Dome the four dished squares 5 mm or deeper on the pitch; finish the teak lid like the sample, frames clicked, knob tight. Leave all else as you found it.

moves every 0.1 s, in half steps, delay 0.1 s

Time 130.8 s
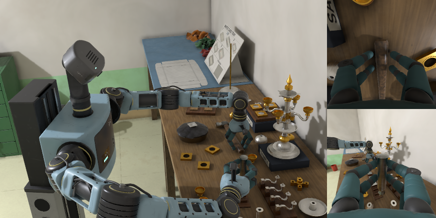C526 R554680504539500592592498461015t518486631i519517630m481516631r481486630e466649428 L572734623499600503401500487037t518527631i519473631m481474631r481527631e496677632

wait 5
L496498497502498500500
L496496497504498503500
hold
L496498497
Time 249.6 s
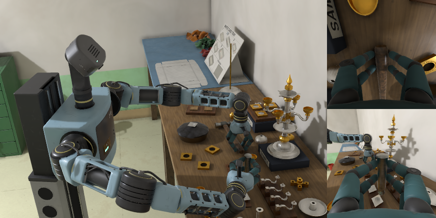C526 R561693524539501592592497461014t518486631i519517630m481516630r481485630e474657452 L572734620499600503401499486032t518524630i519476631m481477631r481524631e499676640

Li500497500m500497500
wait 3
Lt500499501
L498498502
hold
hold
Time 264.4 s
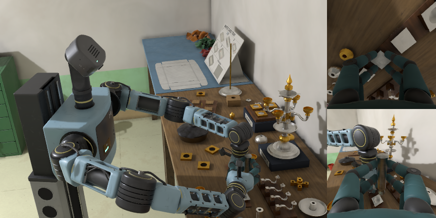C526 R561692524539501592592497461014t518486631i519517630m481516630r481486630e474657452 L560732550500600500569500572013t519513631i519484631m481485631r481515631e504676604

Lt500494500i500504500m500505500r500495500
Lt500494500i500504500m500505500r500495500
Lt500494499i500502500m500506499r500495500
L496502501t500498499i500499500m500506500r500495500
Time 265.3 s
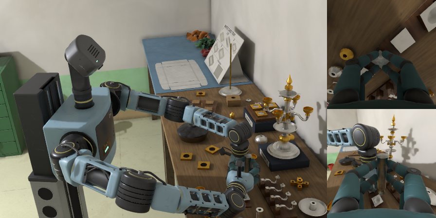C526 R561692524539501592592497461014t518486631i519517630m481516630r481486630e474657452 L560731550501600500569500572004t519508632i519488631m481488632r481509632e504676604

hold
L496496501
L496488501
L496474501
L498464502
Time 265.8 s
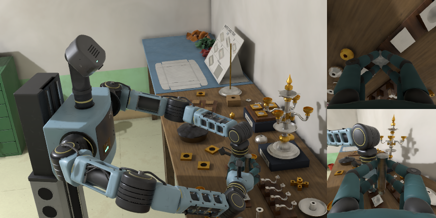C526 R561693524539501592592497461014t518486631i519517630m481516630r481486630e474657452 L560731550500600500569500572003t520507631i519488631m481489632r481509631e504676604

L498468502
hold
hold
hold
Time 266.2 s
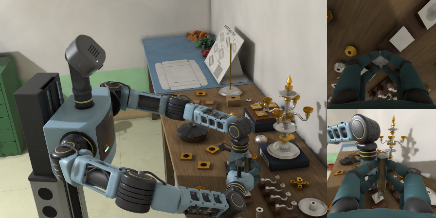C526 R561692524539501592592497461014t518486631i519517630m481516630r481486630e474657452 L560726550500600499569500572003t520507631i519488631m481489632r481509632e505674604

hold
L496510501
L496522501
L496528501
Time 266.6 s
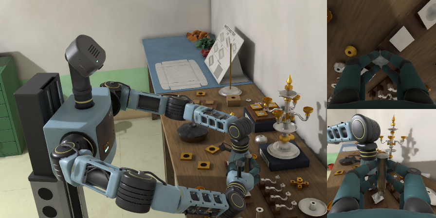C526 R561692524539501592592497461014t518486631i519517630m481516630r481486630e474657452 L560727550500600500569500572003t520507631i519488631m481489632r481509632e505674604

L498526502
L498516502
hold
L495502503
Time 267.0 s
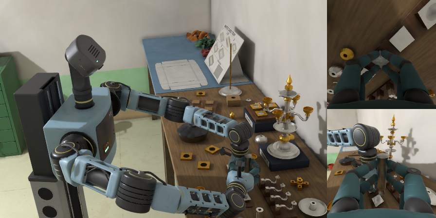C526 R561692524539501592592497461014t518486631i519517630m481516630r481486630e474657452 L560731550500600500569500572003t520506631i519488631m481489632r481509631e504676604

hold
hold
hold
L498498502500500500500
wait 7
Lr500492496
Lt499500498i500503498m500505497r500497497
Lt499509500i500496500m500496499r500506499
Lt499514500i500491500m500491499r500511500
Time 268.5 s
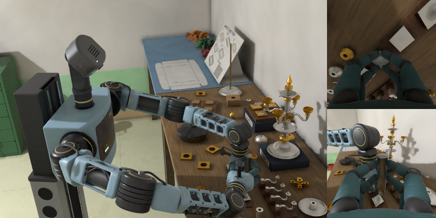C526 R561692524539501592592497461014t518486631i519517630m481516630r481486630e474657452 L560731550501600500569500572003t520507631i519488631m481489632r481509631e504676604

Lt499514501i500490501m500489500r500512501
Lt499508500m500492500r500508500
Li500497500m500497500
Lr500501500
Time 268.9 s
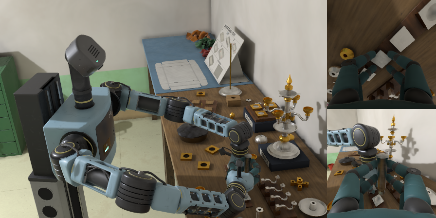C526 R561692524539501592592497461014t518486631i519517630m481516630r481486630e474657452 L560731550501600500569500572025t519521631i519480631m481480631r481520631e504676604

hold
Lt500499500
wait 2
Lt500495500i500505500m500505500r500495500
hold
Lt500495500r500495500
Lt500495500i500505500m500505500r500495500
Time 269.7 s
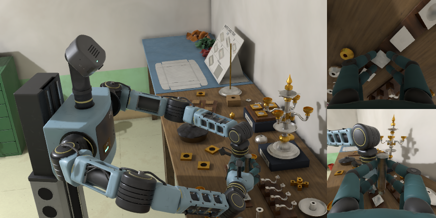C526 R561692524539501592592497461014t518486631i519517630m481516630r481486630e474657452 L560731550500600500569500572018t518517631i519482631m481483631r481518631e504676604

Lt500495500i500505500m500505500r500495500
Lt500495500i500505500m500505500r500495500
Lt500495500i500505500m500505500r500495500
Lt500495500i500505500m500505500r500495500
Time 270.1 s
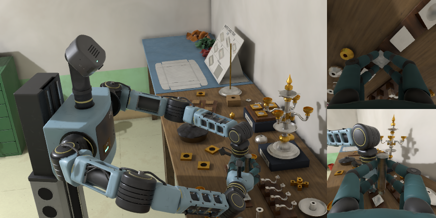C526 R561692524539501592592497461014t518486631i519517630m481516630r481486630e474657452 L560731550500600500569500572007t518511631i519487631m481488631r481512631e504676604

Lt501500500i500505500m500499500r500495500
Lt500499499i500501499m500502499r500499499
Lt500495498i500506497m500507497r500494497
Li500507497m500508497r500493497
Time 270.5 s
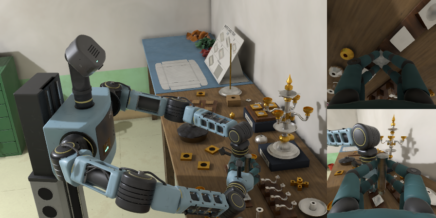C526 R561692524539501592592497461014t518486631i519517630m481516630r481486630e474657452 L560731550500600500569500572005t519510631i519489631m481488631r481510632e504676604

Lr500493497
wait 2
L496494501
L495488503
L495476503
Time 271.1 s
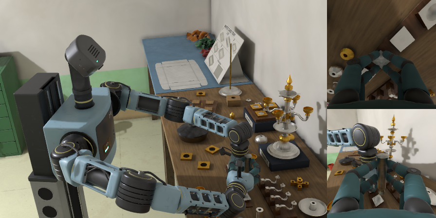C526 R561692524539501592592497461014t518486631i519517630m481516630r481486630e474657452 L560731550500600500569500572004t519509631i519489631m481489631r481510631e504676604

L498468502
L498472502
hold
hold
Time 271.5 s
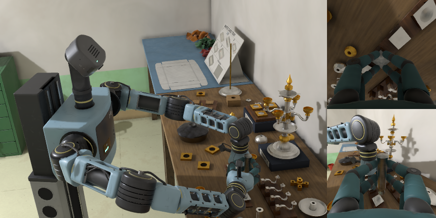C526 R561692524539501592592497461014t518486631i519517630m481516630r481486630e474657452 L560726550501600499569500572004t519509631i519489631m481489631r481510631e505675604

hold
hold
L492474517500502500500
L483452536500506500500
L469444574500514500500
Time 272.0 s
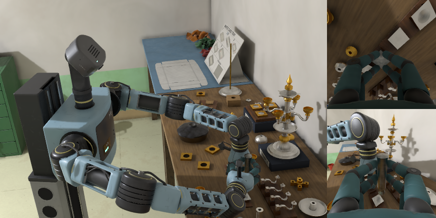C526 R561693524539501592592497461014t518486631i519517630m481516630r481486630e474657452 L560724551500600500570500572004t519509631i519489631m481489631r481510631e505674605

L456454609500522502500
L446466636502528502500
L443474647502530502500
L438480651502532502500
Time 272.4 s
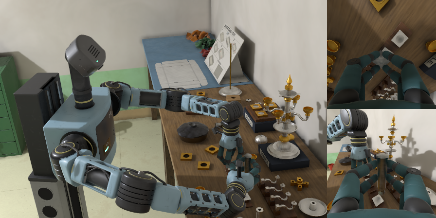C526 R561692524539501592592497461014t518486631i519517630m481516630r481486630e474657452 L553717569501600500578500563004t519509631i519489631m481489631r481510631e504675623

L438480651502532502500e442492639
L438482651502532502500
L440482651502532502500
L440482651502532502500
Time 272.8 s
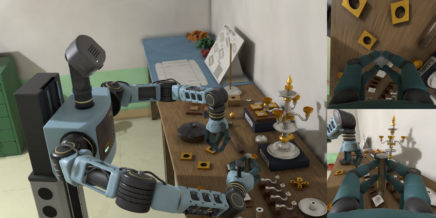C526 R561692524539501592592497461014t518486631i519517630m481516630r481486630e474657452 L543714594501600500588499547004t519509631i519489631m481489631r481510631e495675648

L440480651502532502500
L438480649502530502500
L438480649502530502500
L439480645500530502500
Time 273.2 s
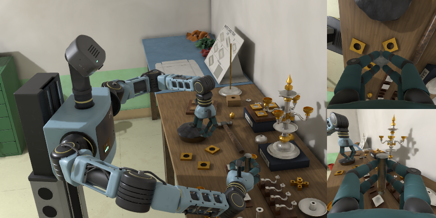C526 R561692524539501592592497461014t518486631i519517630m481516630r481486630e474657452 L534711619501600500595499531004t519509631i519489631m481489631r481510631e478670667

L442482639500530502500
L451484616500526502500
L463488590502520500500
L476492553
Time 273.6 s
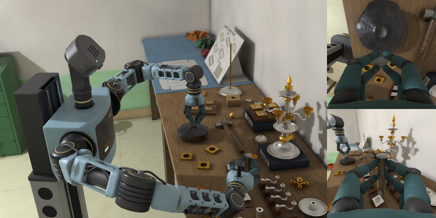C526 R561692524539501592592497461014t518486631i519517630m481516630r481486630e474657452 L525708641500600499599500515004t519509631i519489631m481489631r481510631e459662677

L488494525
hold
hold
hold
Rt501529484i499458469m499457467r499542467
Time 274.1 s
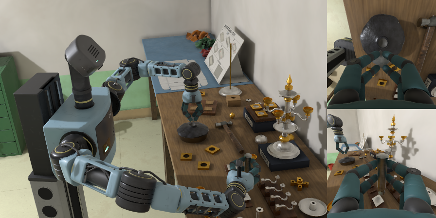C526 R561692524539502592592497461014t519486631i519517630m481516630r481485630e474657452 L523707646500600500599500511004t519509631i519489631m481489631r481510631e453659679

hold
L498498498
L499498496
hold
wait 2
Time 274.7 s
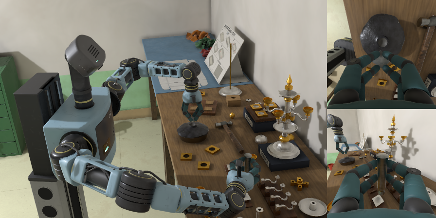C526 R561692524539502592592497461014t519486631i519517630m481516630r481485630e474657452 L523707646500600500599500511004t519509631i519489631m481489631r481510631e454659679

L498510514
L498522528
L498536542
L500544542
L500546530500500500500
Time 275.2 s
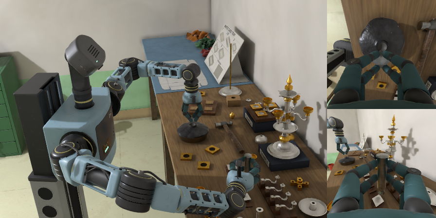C526 R561692524539502592592497461014t519486631i519517630m481516630r481485630e474657452 L523711650500600500599500511004t519509631i519489631m481489631r481510631e452658679

L498542516
L497526504
L498512500
L498502500500500500500
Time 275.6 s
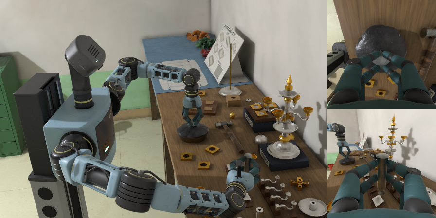C526 R561692524539502592592497461014t519486631i519517630m481516630r481485630e474657452 L524718654500600500599500511003t519509631i519489631m481489631r481510631e451658679

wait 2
L496498497
Lt499498499i500505498m500505498r500495498
Lt499505499i500497499m500498499r500503499
Lt499513500i500489500m500490500r500511500
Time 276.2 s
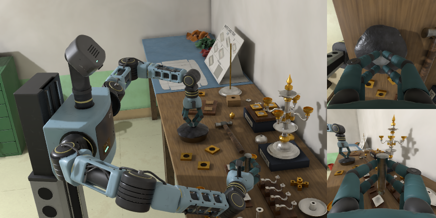C526 R561692524539502592592497461014t519486631i519517630m481516630r481485630e474657452 L523718654500600500599500511003t519509631i519489631m481489631r481510631e451658679

Lt500515500i500486500m500487500r500514500
Lm500488500
Lm500494500
hold
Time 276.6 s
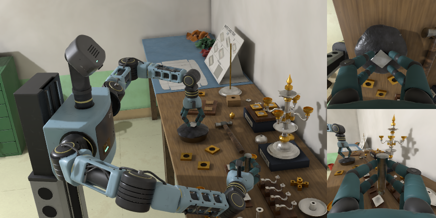C526 R561692524539502592592497461014t519486631i519517630m481516630r481485630e474657452 L523718654500600500599500511030t519523631i519477631m481477631r481523631e451658679

hold
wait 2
L498472498500498500500t500505500i500495500m500494500r500505500
L503446496500490500500
L518432486498464498500
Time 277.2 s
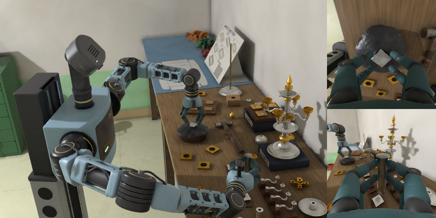C526 R561692524539502592592497461014t519486631i519517630m481516630r481485630e474657452 L524717654500600500599500512037t519527631i519474631m481474631r481526631e451658679

L534440475496432497500m500498500
L547464464496406497500
L554488459496392499500
L559504458496386499500e566530477
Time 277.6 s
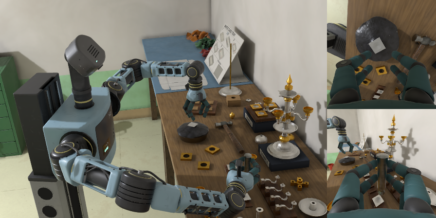C526 R561692524539502592592497461014t519486631i519517630m481516630r481485630e474657452 L530708649501600498587500549042t519529631i519471631m481471631r481529631e456660678

L559510458496384499500
L559510458496384499500
L557510456496384501500
L559512456498382502500
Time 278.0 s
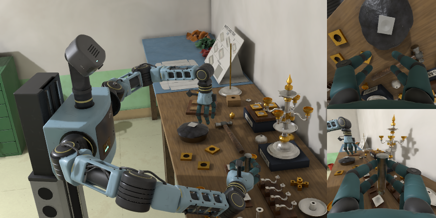C526 R561692524539502592592497461014t519486631i519517630m481516630r481485630e474657452 L540710643502600497537502593042t519529631i519471631m481471631r481529631e467665674

L559512456498382502500
L559512456500384502500
L559510456500384502500e564514448
L559510456502384502500
